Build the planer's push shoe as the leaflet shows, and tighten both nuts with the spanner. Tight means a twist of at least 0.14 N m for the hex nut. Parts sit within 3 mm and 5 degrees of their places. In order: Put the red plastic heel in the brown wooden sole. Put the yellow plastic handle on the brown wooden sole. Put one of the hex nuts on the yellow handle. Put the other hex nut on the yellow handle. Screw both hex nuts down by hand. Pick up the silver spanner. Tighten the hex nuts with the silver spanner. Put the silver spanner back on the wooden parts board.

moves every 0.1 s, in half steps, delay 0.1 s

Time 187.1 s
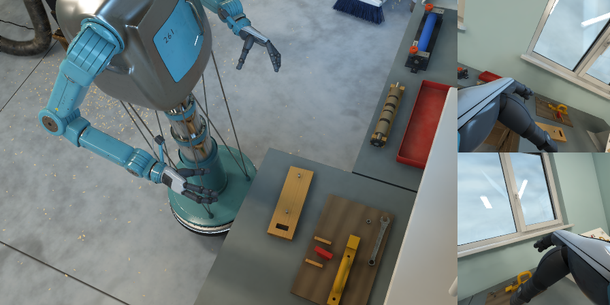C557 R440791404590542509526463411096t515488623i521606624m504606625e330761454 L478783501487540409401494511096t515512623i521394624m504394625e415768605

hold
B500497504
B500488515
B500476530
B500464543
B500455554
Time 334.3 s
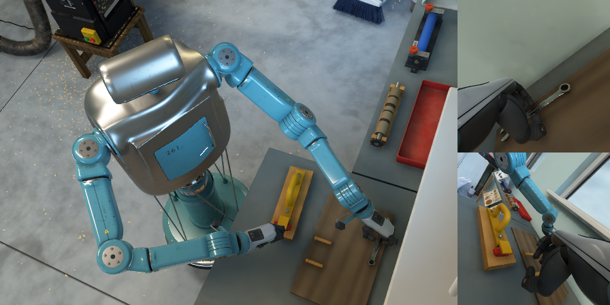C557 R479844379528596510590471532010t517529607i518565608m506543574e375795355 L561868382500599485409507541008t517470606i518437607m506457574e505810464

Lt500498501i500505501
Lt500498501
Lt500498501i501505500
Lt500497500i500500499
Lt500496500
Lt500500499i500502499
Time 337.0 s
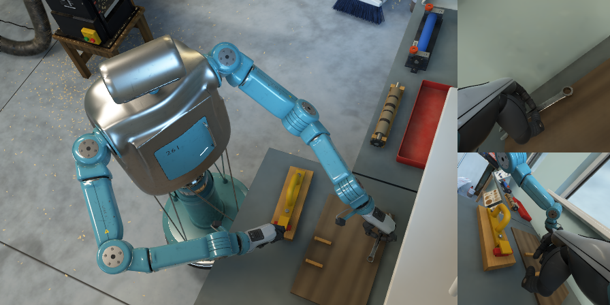C557 R479844379528596510590471532010t517529607i518565608m506543574e375795355 L561861382501599484409507541002t517466606i518443608m506456566e508808466

R506498514499494501500t501505500i501495500 L501490507500502500500
R513496530499488504500i501495500 L500482517500504500500
R522492551497482508500i500495500 L498468535500508503500
R529490572494474511500t500502500i500495500 L497454551500512503500
R535488584493470513500i501495500 L496444561500516503500
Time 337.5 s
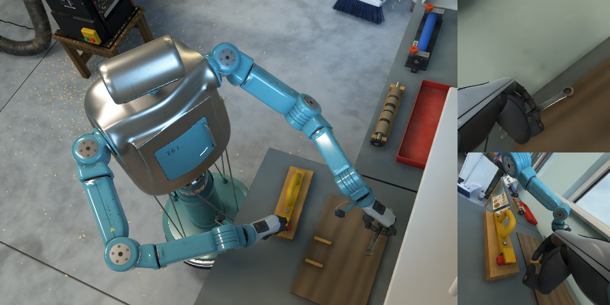C557 R484843390521597511587476544002t518534607i518558608m506543574e384794358 L560854389499599484411507546002t518466606i519443608m506455565e512809476

R536488588493468513500t500502500i501495500 L491438568503520503500
R536488588493468510500t500503500i501495500 L486438573503522503500
R536488588491468508500i500496500e580480547 L480440576501524504500
R535490584491470508500t500503499 L470446578503528506500
R529494575491474508500t500504499 L462448578503532506500e519460593
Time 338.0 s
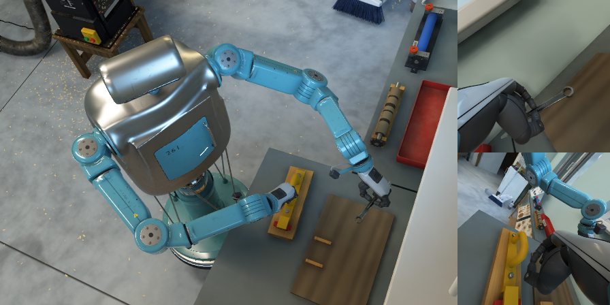C557 R493840413508599508571489569000t518537607i519552608m506543574e406789369 L556838408494599486423504563002t518466606i519443608m506455565e518804499

R521498552494482506500t500504499 L454454576503534506500e514454593
R511506528497490503500t500504500 L450458575503534506500
R504512510499496501500t500500499i500498499 L442466572503534506500
R500516503t500501499i501497498m500500499 L436472569504536504500
R500516500m500500497 L430480566506538506500
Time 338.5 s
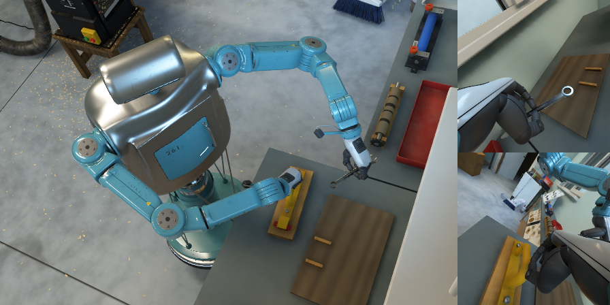C557 R496842420504600505565493576000t518539606i519551608m506543574e413789376 L541828428488599492446500584002t518466606i519443608m506455565e520791523

R500514500t500502499 L426488562506538506500
R500510500m500500497 L422498555504538504500
R500508500t500503499i500497499m500500497 L419504549504536504500
R499508499t501505498i501495498m500500497 L418512542506536506500
R499508499t501506498m500500497 L415520536504536504500
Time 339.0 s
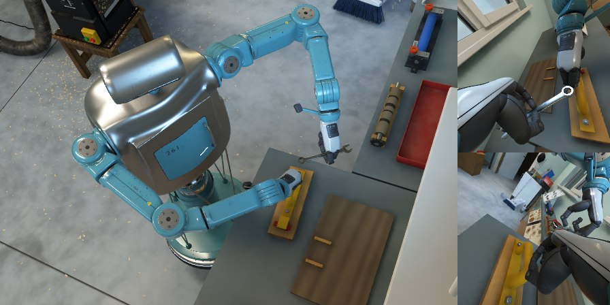C557 R496843420505600505565493576000t517540606i520550607m506544569e413790377 L520828443484599501478495597002t518466606i519443608m506455565e517773537

Rm500500497 L412528531504534504500
Ri500495498m500500497 L411534524504532504500
Rm500500497 L414542515504530501500
Rm500500497 L415548508504528501500
Rm500501498 L419554498503524503500
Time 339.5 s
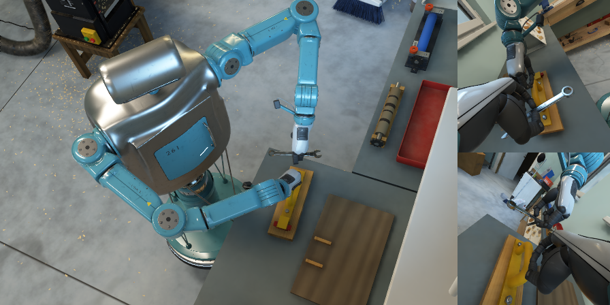C557 R496843420505600505565493576000t517540606i520550607m507544565e413790377 L496838449484598510507491599002t518466606i519443608m506455565e516775538

Rm500501498 L425558493503522503500
L435558491503518500500
L449554491503514500500
L466548494501508501500
L482544496500504500500
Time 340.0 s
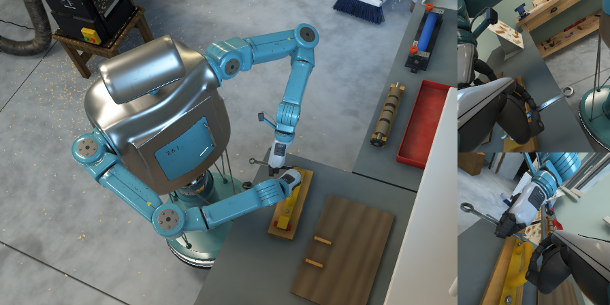C557 R496843420505600505565493576000t517540606i520550607m507545563e413790377 L481853447485598515522489597002t518466606i519443608m506455565e514796532

L493536499
L500530500
L501520499
L501512499
hold
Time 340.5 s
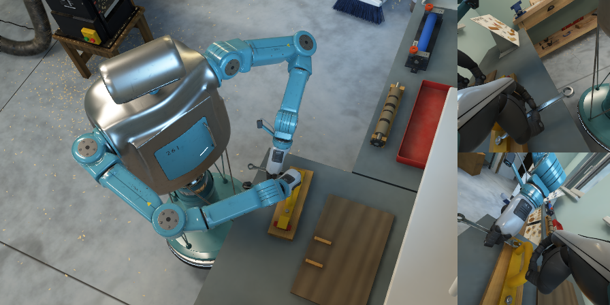C557 R496843420505600505565493576000t517540606i520550607m507545563e413790377 L480860447485598514522489597002t518466606i519443608m506455565e512800532

L500502500
hold
Lt501498499m500500499
hold
L503500500497498500500
L503502500493496499500
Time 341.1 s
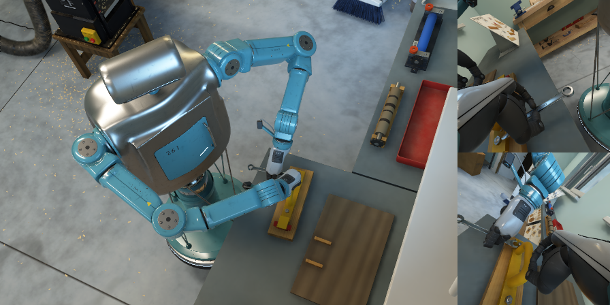C557 R496843420505600505565493576000t517540606i520550607m507545563e413790377 L480860447485598514522489597002t518466606i519443608m506455564e512800532

L501504501492496500500
L501504501493496499500
hold
hold
hold
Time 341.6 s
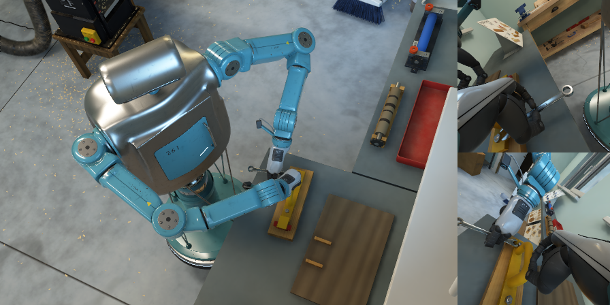C557 R496843420505600505565493576000t517540606i520550607m507545563e413790377 L480861447486599508519494598002t518466606i519443608m506455564e511798535

L501500499504502501500
L503500497508504500500
L501500496506504500500
L499500499503502500500
L500500500
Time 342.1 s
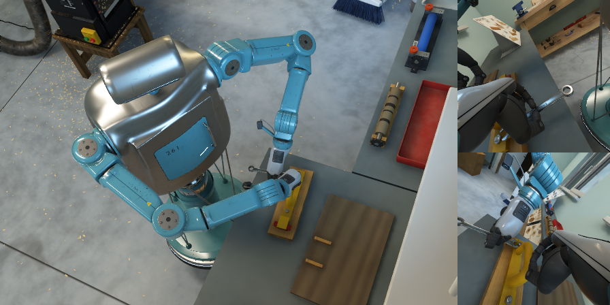C557 R496843420505600505565493576000t517540606i520550607m507545563e413790377 L480861447486598513521491597002t518466606i519443608m506455564e511800533

hold
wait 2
L503498500
L506498500501500499500
L508500500
L508500500
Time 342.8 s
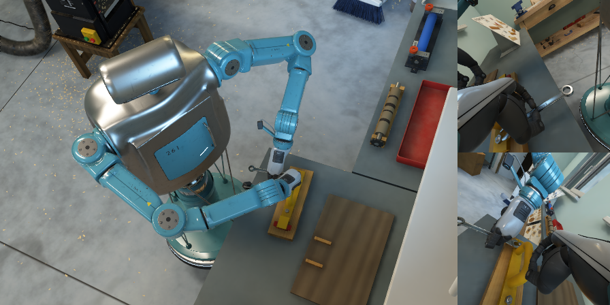C557 R496843420505600505565493576000t517540606i520550607m507545563e413790377 L481861447487598513521490597002t518466606i519443608m506455564e512800532

L508500500
L511500500
L514500500
L511500500
L510500499
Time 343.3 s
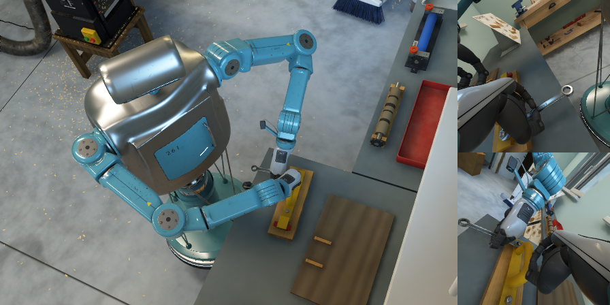C557 R496843420505600505565493576000t517540606i520550607m507545563e413790377 L484861447487598514521489597002t518466606i519443608m506455564e512798533

hold
hold
hold
L503500506501508501500
L503500511501516501500
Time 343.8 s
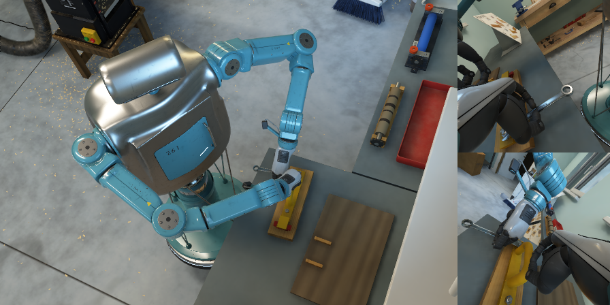C557 R496843420505600505565493576000t517540606i520550607m507545563e413790377 L485861447487598514522490597002t518466606i519443608m506455564e513798532

L504500513500520500500
L504502513500522500500
L506502514500522500500
L507500513500520500500
L507500513500520500500
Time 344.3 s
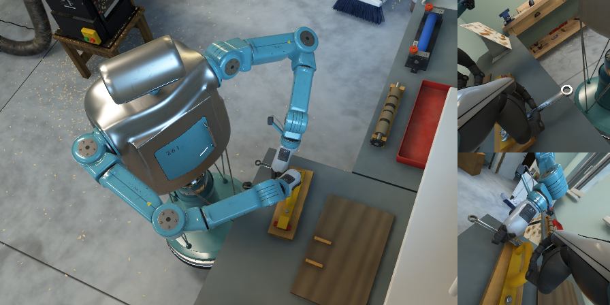C557 R496843420505600505565493576000t517540606i520550607m507545563e413790377 L486861450489598516540489591002t518466606i519443608m506455564e514795532

L507500513500520500500
L507500513500520500500
L507502510500520500500
L506500506
L503500503501504501500
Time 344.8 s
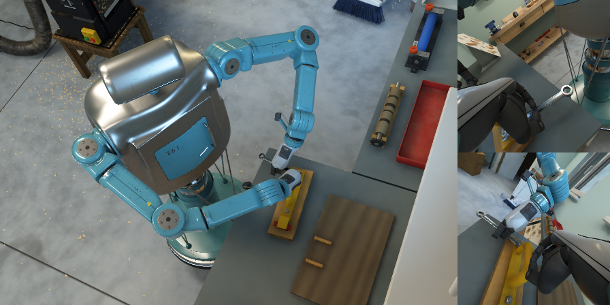C557 R496843420505600505565493576000t517540606i520550607m507545563e413790377 L487861453492598517556490582002t518466606i519443608m506455564e514795532

hold
L501500501500500500500
hold
hold
L503502503500506500500
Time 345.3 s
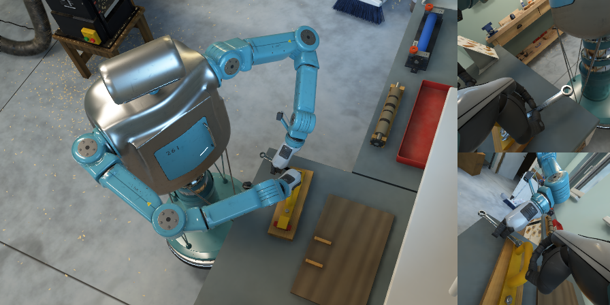C557 R496843420505600505565493576000t517540606i520550607m507545563e413790377 L488861453492598518556490582002t518466606i519443609m506455564e514795532

L506502506500512500500
L508502509500516500500
L508502509500516500500
L507502507500516500500
L507500507500514500500
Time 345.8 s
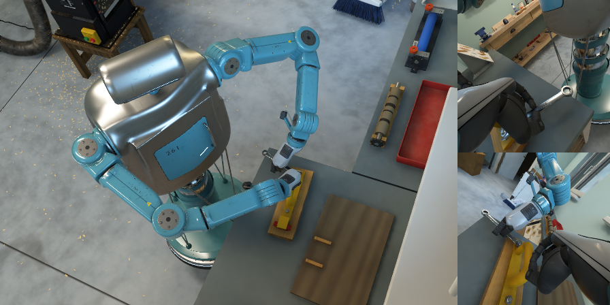C557 R496843420505600505565493576000t517540606i520550607m507545563e413790377 L489861455494598519566490575002t518466606i519443609m506455564e515795531

L506500506500510500500
hold
hold
L506502503500506500500
L508502506500512500500
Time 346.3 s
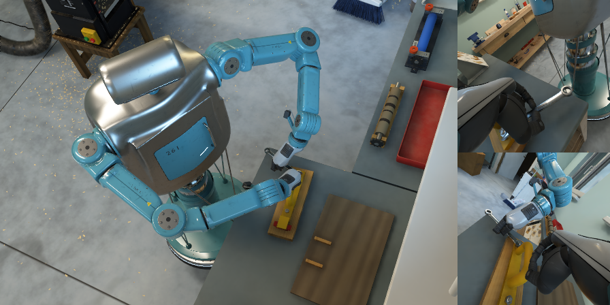C557 R496843420505600505565493576000t517540606i520550607m507545563e413790377 L490861456496598519570490570002t518466606i519443609m506455564e515795531

L510502507500516500500
L510500507500516500500
L510500507500516500500i500504498
L510502507500516500500
L507502504500510500500
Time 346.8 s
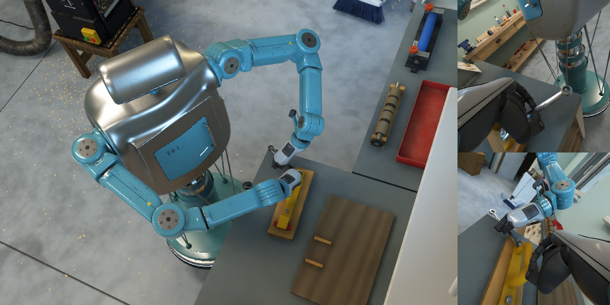C557 R496843420505600505565493576000t517540606i520550607m507545563e413790377 L492861458498598519580490560002t518466606i519442609m506455564e515796529

Lt500499499
hold
hold
L500500500500494500500
L497500497500490500500
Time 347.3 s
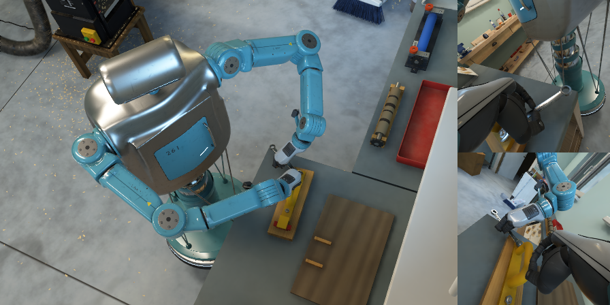C557 R496843420505600505565493576000t517540606i520550607m507545563e413790377 L492862458498598519580490559002t518466606i518442609m506455564e515796529

L496500496500488500500
L496500496500488500500
L493500499
L490500504
L489500508
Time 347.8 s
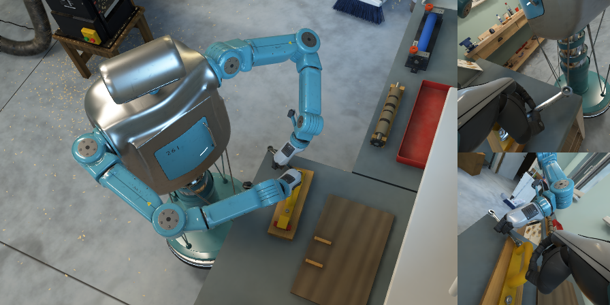C557 R496843420505600505565493576000t517540606i520550607m507545563e413790377 L490862458497598519576490564002t518466606i518443609m506456564e515796530

L487500510
L487500510
L490500507
L494500503
hold
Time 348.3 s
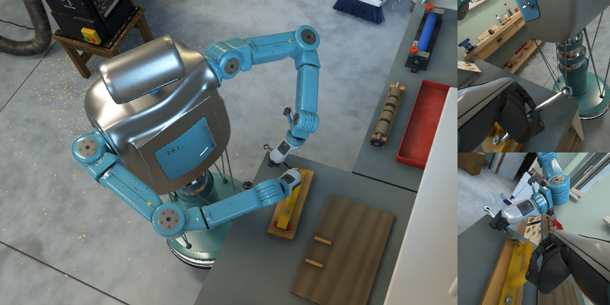C557 R496843420505600505565493576000t517540606i520550607m507545563e413790377 L488862460497598519576490564002t518466606i518443609m506456564e515794532

hold
R499502499 L500496500
R500496497 L499492501
R504490490i500495497 L493484504
R510488479501500499500 L484478504500498500500
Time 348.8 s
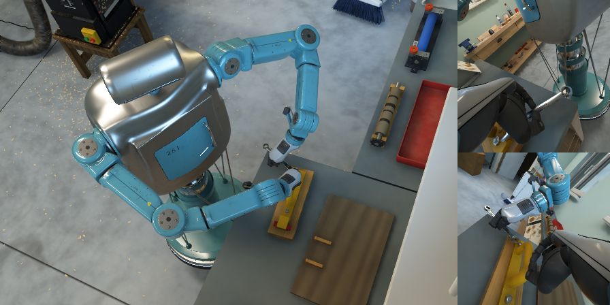C557 R496842420504600505565493576000t517540606i520550608m507545563e413790377 L487860460497598519576490564002t518466606i518443609m506456564e515793532

R513504456503500497500t501506497 L470478501500494500500
R510526436503500497500 L458480494500492500500
R495540426504500496500 L444486480503486500500
R476546428504500496500 L434492464504480501500
R459546439504500496500e455526469 L434498450501476501500
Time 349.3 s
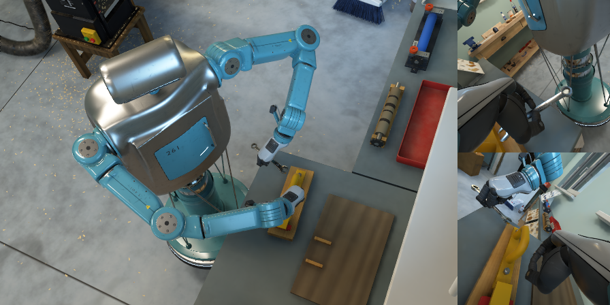C557 R496849404507599508565489575000t517540606i519550607m507545563e409795375 L474856457495598521569488572002t518466606i518443609m506456564e514797530

R451538456t501504498i501497498m500501499 L439502439501472501500
R459530473501500499500t500501499i500499499m500500501 L451502428504470501500
R475524489i500500499m500500503 L462502419504468501500
R489520497m500499504 L478502412503468500500
R496518499m500499504 L490504414501470501500
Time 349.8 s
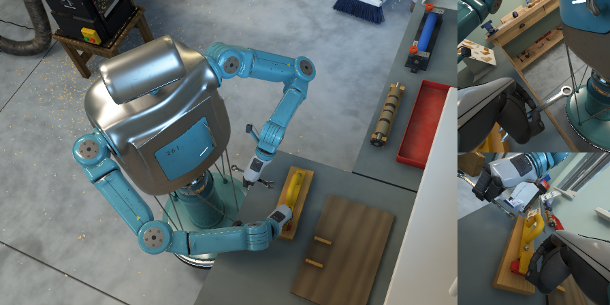C557 R487857397509599510564486575000t517540606i519551607m507545565e400800370 L462856437488597521546486588002t518466606i518443609m506456564e508817512

R500516500 L507504414503470503500
R501514501m500500502 L519504417503474503500
R500512500t501502499i501498499 L524504428501480501500
R500512500t501504499i501496498 L527508445500484500500
R500512500t501505499i501494498m500500498 L521510465499490499500
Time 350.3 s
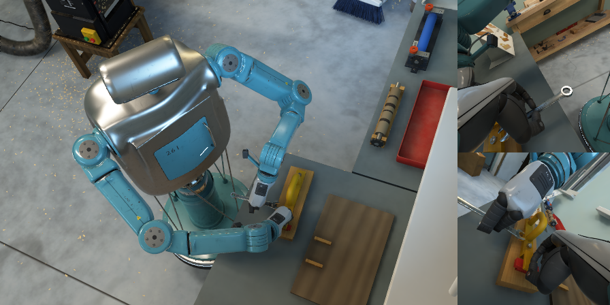C557 R487859397509599510564486575000t518540605i520552607m507544568e400801371 L466858417482596521527485595002t518466606i518443608m506456564e504823496

Rm500500497 L514512480500494500500
L507510493
Rt501505499m500500497 L503506497
Rm500501498 L501504499499500499500
hold
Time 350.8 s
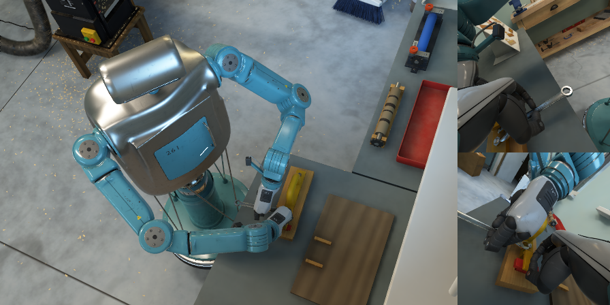C557 R487859397509599510564486575000t518541605i520551607m507544564e400801371 L468860414482596520524485596002t518466606i518443608m506456564e504823495

hold
hold
L501502499500498500500
L501504499500496500500
L503504497500496500500
L506504497
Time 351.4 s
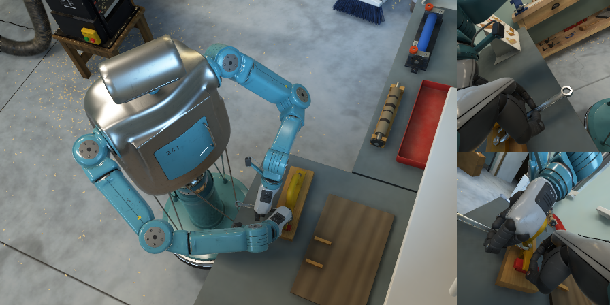C557 R487859397509599510564486575000t517541605i520551607m507545563e400801371 L468860414482596519522485596002t518466606i518443608m506456564e503823495

L507502499500498500500
L510500501t499499499
L513500501
L514500500
L513500499
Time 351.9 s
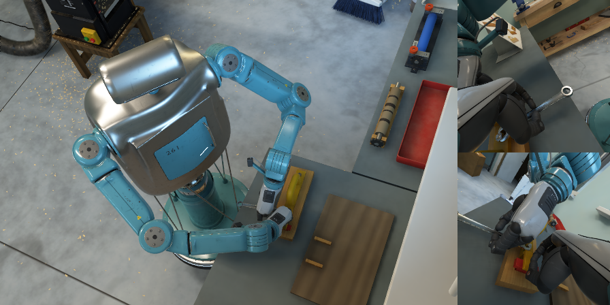C557 R487859397509599510564486575000t517541605i520551607m507545563e400801371 L471861414481596519521485597002t518466606i518443608m506456564e504823496

L513500499
hold
hold
hold
L501500504494508503500
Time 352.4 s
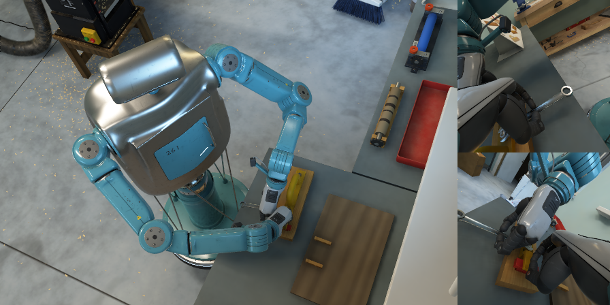C557 R487859397509599510564486575000t517541605i520551607m507545563e400801371 L472861414482596519521485597002t518466606i518443608m506456564e505822496

L504500510487516504500
L504500513486518506500
L506500514487518504500
L507500513489518503500
L506500511492518503500
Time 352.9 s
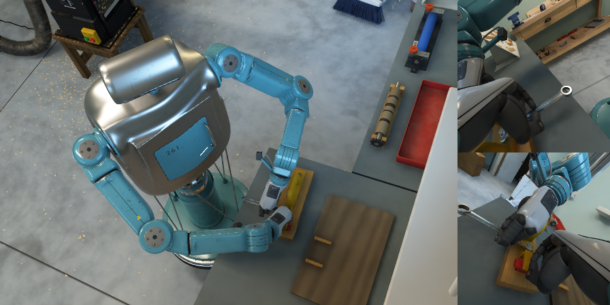C557 R487859397509599510564486575000t517541605i520551607m507545563e400801371 L473861416480597511537497593002t518466606i518443609m506456564e506821503

L506502511496518504500
L507500510499518501500
L504500507500512500500
hold
hold
